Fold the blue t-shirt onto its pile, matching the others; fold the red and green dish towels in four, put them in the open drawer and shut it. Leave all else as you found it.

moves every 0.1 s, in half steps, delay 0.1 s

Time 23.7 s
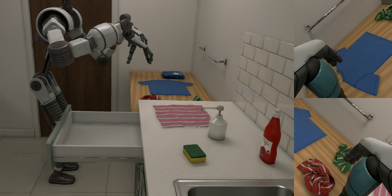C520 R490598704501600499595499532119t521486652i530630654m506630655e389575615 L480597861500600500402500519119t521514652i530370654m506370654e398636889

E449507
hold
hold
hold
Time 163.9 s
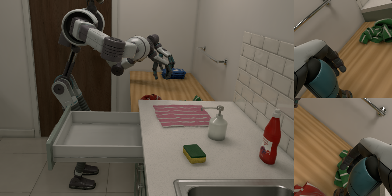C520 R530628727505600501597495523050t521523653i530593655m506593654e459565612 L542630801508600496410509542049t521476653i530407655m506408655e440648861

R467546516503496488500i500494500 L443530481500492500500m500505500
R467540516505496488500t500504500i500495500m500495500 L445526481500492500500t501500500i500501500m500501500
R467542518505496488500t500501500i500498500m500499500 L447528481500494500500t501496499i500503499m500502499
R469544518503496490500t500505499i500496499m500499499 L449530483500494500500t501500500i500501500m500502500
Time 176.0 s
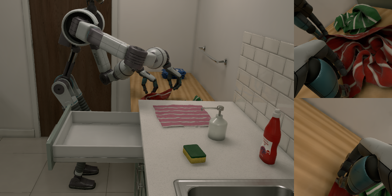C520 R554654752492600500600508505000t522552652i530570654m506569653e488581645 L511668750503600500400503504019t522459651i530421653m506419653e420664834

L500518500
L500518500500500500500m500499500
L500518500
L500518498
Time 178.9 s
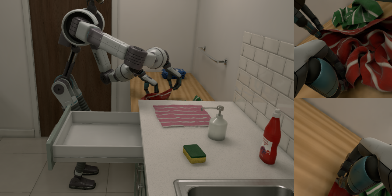C520 R554654752492600500600508505000t522552652i530570654m506569653e488581645 L514675750503600500400503502000t522450650i530430653m506429653e421663836

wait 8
L500498500
L500492502
L500486502
L500484502t500497500i500502500
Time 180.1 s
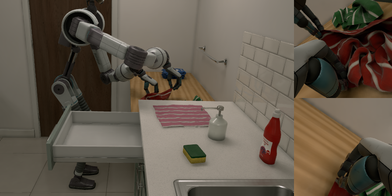C520 R554654752492600500600508505000t522552652i530570654m506569653e488581645 L514674750503600500400503502000t522449650i530430652m506430653e421663836

L500484502
L500482502i500502500m500501500
L498478504500500498500t500497499i500503499m500502500
L496472506500502496500
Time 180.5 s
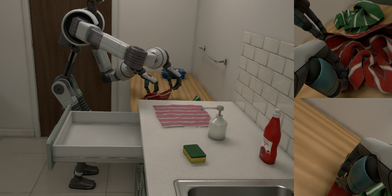C520 R554654752492600500600508505000t522552652i530570654m506569653e488581645 L514671750503600500400503502000t522447651i530431653m506430653e422663835

L496470508500502494500m500502500
L496468508500502494500t501497499
L494470508500502496500i500503500
L494472508500502496500
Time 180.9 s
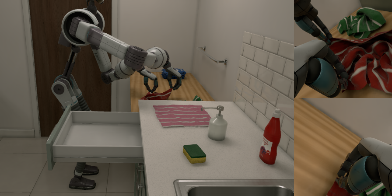C520 R554654752492600500600508505000t522552652i530570654m506569653e488581645 L513664752507600500400507504000t522447650i530432653m506432653e423663837

L496484504
L500494502i500503499m500501500
Lt501496499
L500500500
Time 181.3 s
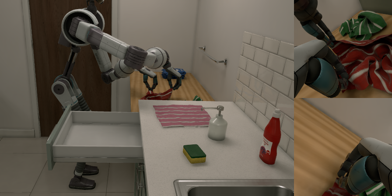C520 R554654752492600500600508505000t522552652i530570654m506569653e488581645 L512661753508600500400508504000t522447651i530432653m506432653e423662837

Lm500501499e502498506
Li499503499
hold
hold
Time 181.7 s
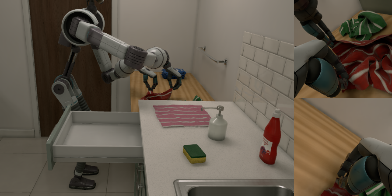C520 R554654752492600500600508505000t522552652i530570654m506569653e487581645 L512661753508600500400508504000t522447651i529432653m506433653e424662838

Li500504499
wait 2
R500500498 L500500498
R502500494500502500500 L502500494m500502500 B499500502
R503500488 L503500490500502500500 B499500504
R503500482500502500500 L503500488 B498501507
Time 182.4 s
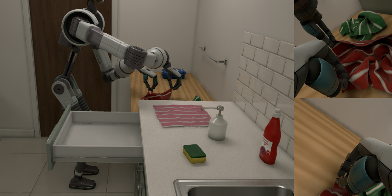C520 R555654752492600500600508505000t522552652i530570654m506569653e487581645 L512661752508600500400508504000t522447651i530433653m506433653e424662837

R503500478500504500500 L503500484500504500500t501495499 B498501509
R504500474500504500500 L503500478500504500500 B497501511
R504500466500506500500 L506500474500504500500 B496501512
R505500460500506500500 L506500470500506500500t501494498i500504498m500502499 B496502514
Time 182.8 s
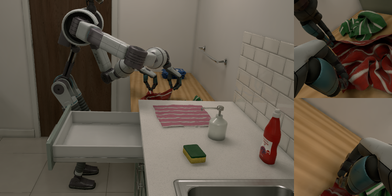C520 R555654752492600500600508505000t522552652i530570654m506569653e488581645 L512661753508600500400508504000t522447651i530433653m506433653e422662837

R506498456500506500500e484490474 L505500466500508498500 B495502516
R507498454498506500500e485486472 L508500465500508498500 B495502518
R508500451498508500500e481490472 L508500463498506500500 B494502520
R507502446500508500500e478494469 L507500459498508500500 B494502521
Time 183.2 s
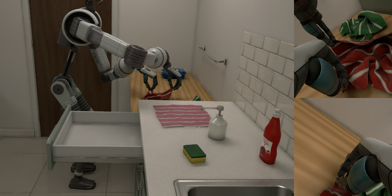C520 R555654752492600500600508505000t522552652i530570654m506569653e488579645 L513661753509600500400509504000t522447651i530433653m506433653e420662835

R508500443500508500500e477492466 L509500455500508500500 B494502522
R508500440500510500500e477492464 L510500453500510500500 B493502522
R511498439500510500500e476490463 L510498453500510500500 B493502523
R510500437500510500500 L509500455500510500500 B493502524
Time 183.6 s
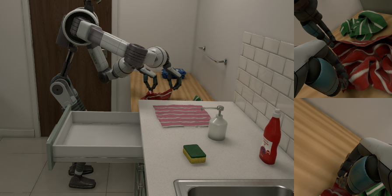C520 R555654753492600500600508505000t522552652i530570654m506569653e488577646 L513661753509600500400509504000t522447651i530433653m506433653e417661833

R509498439500508500500 L510498451498508500500 B493502525
R508502438500508500500 L509502451498508500500e521492478 B493502524
R510500436500510500500 L508500451500510500500 B493502524
R511500437500510500500 L509498453500510500500 B493503524
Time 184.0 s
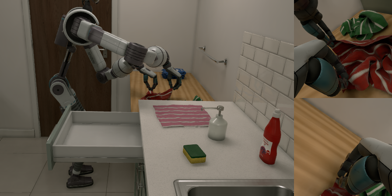C520 R554654753492600500599508505000t522552652i530570654m506569653e487576646 L513661753508600499400508503000t522447651i530433653m506433653e413660831

R510502438500510500500 L509500455500510500500 B493503524
R508500442498510499500e478486468 L510500455501508498500 B493502523
R507498446498508499500e480484470 L510500457499508497500 B494502522
R508500446500508500500e479486469 L508500458498508499500 B494502520
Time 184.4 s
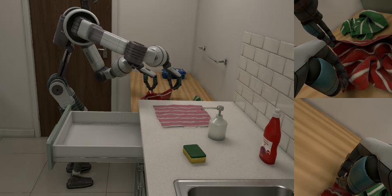C520 R554654753492600500600508505000t522552652i530570654m506569653e487574647 L512661754509600500400509503000t522447651i530433653m506433653e410658830

R508502450500508500500 L508500460500508500500 B494502519
R509500454500506500500 L509500465500508500500 B495502518
R506500457500506500500 L506500468500506500500 B496501517
R506500464500506500500 L505500472500506500500 B496501514
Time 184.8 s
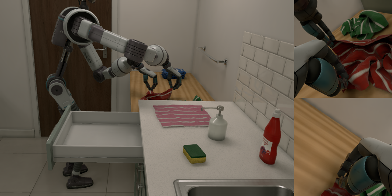C520 R555654754492600500600508506000t522552652i530570654m506569653e487572648 L512661754509600500400509503000t522447651i530433653m506433653e407657828

R505500467500504500500 L507500475 B496501513
R506500472500504500500 L505500478498504499500 B497501511
R503498479500504500500 L503498484498504499500 B497501509
R502500486 L502500490 B498501506
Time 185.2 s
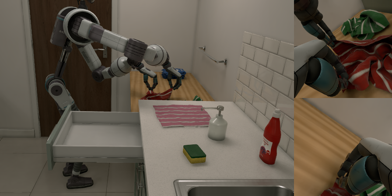C520 R555654754492600500599508506000t522552652i530570654m506569653e487571649 L513661754509600500400509503000t522447651i530433653m506433653e405656826

R502500490 L503500493 B499501504
R503500495
L501502498
hold
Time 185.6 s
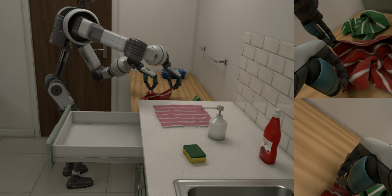C520 R555654754492600499599508506000t522552652i530570654m506569653e487570649 L513661754509600499400509503000t522447651i530433653m506433653e404656826

hold
hold
hold
E488498
E465494
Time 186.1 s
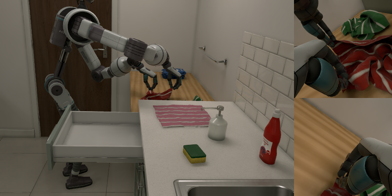C520 R555654754492600499599508506000t522552652i530570654m506569653e487570649 L513661754509600499400509503000t522447651i530433653m506433653e404656826

E441490
E432488
E446491
hold
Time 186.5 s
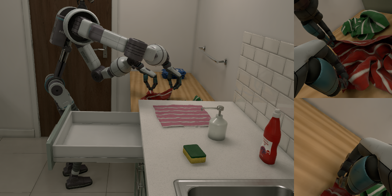C520 R555654754492600499599508506000t522552652i530570654m506569653e487570649 L513661754509600499400509503000t522447651i530433653m506433653e404656826

hold
hold
hold
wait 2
R507484505500500498500 L493478503500500498500e513492524
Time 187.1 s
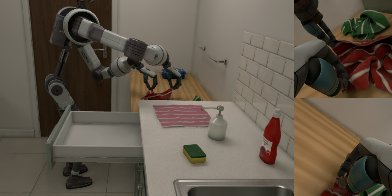C520 R555654754492600499599508506000t522552652i530570654m506569653e487570649 L513661754509600499400509503000t522447651i530433653m506433653e404656826

R516466513501500496500 L485458508501500496500e525482548
R519456519501502494500 L482446512499502494500e532474557
R517460519499502494500 L480450511499502496500e530474555
R518462517499502494500 L482450512501502496500e523480538
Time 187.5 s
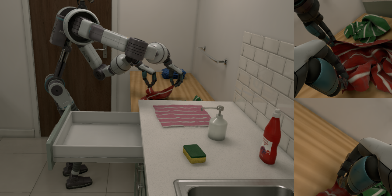C520 R557648757494600500600506506000t522552652i530570654m506569653e488569650 L510654755512599499401512503000t522447651i530433653m506433653e408653834

R520458515501500494500 L482448512501500494500e513488520
R518460515501500494500 L481448507499500494500
R516458514501502494500 L483448508501502496500
R516452514499502492500 L487446508501502496500
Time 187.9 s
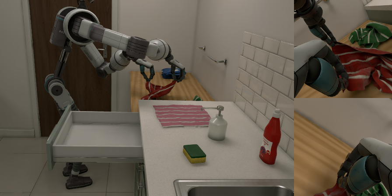C520 R562640760499600500600501505000t522552652i530570654m506569653e490568652 L506643758517599499401517503000t522447651i530433653m506433653e411650840

R515446510499500492500 L491444509501500494500
R513444508499500492500 L493442505499500494500
R514440504501500490500e502480498 L493442505499500494500e522484503
R511440506501500490500e502478498 L491442505501500492500
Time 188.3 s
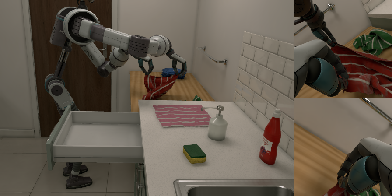C520 R565629762504600500600496504000t522552652i530570654m506569653e491566654 L504631760521598499402521504000t522447651i530433653m506433653e414648840

R511442506499500490500 L491444505501500492500
R513444508499500492500 L493442505501500494500
R513442506501500492500 L493442505501500494500e526478500
R512438504501500492500 L495440503499500492500e541460524
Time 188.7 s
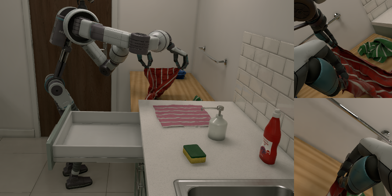C520 R568616763512599500599488504000t522552652i530570654m506569653e492562654 L503618761526597499404526504000t522447651i530433653m506433653e419645840

R508438501499500492500 L498438502499500490500e546454531
R506438501499500492500 L498436502499500490500e538462514
R508434501501500490500 L498436500499500490500e532468503
R508436501501500492500 L496436497499500490500e542452520
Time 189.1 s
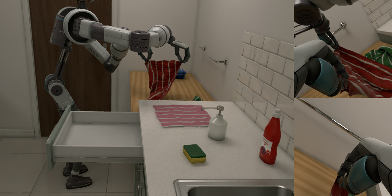C520 R570603764518598501598482504000t522552652i530569654m506569653e492558654 L503605761533594499406533504000t522447651i530433653m506433653e427637844

R508436501499500492500 L496438499499500490500e545446525
R508436501499500492500 L498438502499500490500e539454512
R508442501499500492500 L498442502499500492500e535456511
R504462499 L500462500e525464512
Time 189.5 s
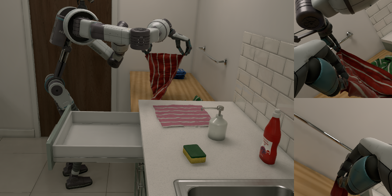C520 R572589764524597501597476504000t522552652i530569654m506569653e493555654 L502592761540592498408540504000t522447651i530433653m506433653e435627847

L500486498500500498500
hold
hold
hold
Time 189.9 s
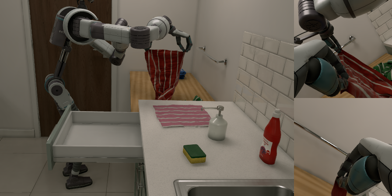C520 R572585764526597501597474504000t522552652i530569654m506569653e493553654 L502587761542591498409542504000t522447651i530433653m506433653e438623849

hold
hold
hold
hold
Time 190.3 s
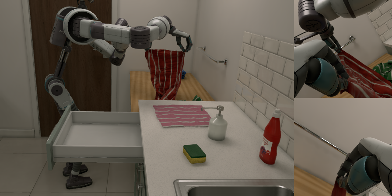C520 R572585764526597501596474504000t522552652i530569654m506569653e493553654 L502587761542591498409542504000t522447651i530433653m506433653e439623849

hold
hold
hold
hold
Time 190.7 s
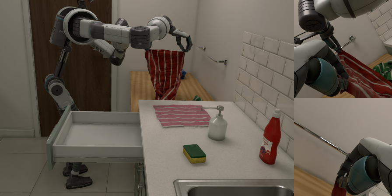C520 R572585764526597501596474504000t522552652i530569654m506569653e493553654 L502587761542591498409542504000t522447651i530433653m506433653e438623849

hold
hold
hold
hold
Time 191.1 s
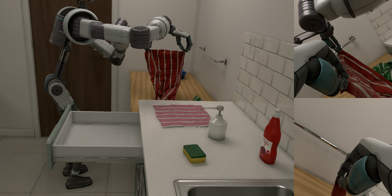C520 R572585764526597501596474504000t522552652i530569654m506569653e493553654 L502587761542591498409542504000t522447651i530433653m506433653e438623849

hold
hold
hold
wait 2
R502478500500500498500 L500478500500500498500
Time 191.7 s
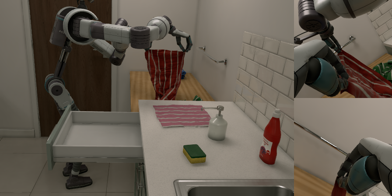C520 R572585764526597501596474504000t522552652i530569654m506569653e493553654 L502587761542591498409542504000t522447651i530433653m506433653e438623849

R504456501501500494500 L498456500499500496500e527460510
R504444501501500494500 L498446500499500494500e539436526
R502448500501500494500 L498448502501500494500e538428532
R504448503501500494500 L498450502501500494500e536426530
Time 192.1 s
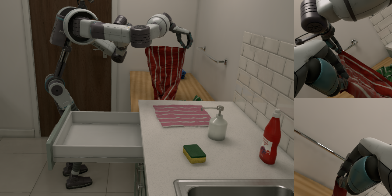C520 R573577764529596501596471504000t522552652i530569654m506569653e493551654 L502579761545589498411545504000t522447651i530433653m506433653e443615851

R504446501501500494500 L498446500499500494500e532422531
R504450501499500494500 L498448500499500496500e530424529
R504446499499500494500 L498446500499500494500e528418528
R503446496499500494500 L499444496499500494500e528408530
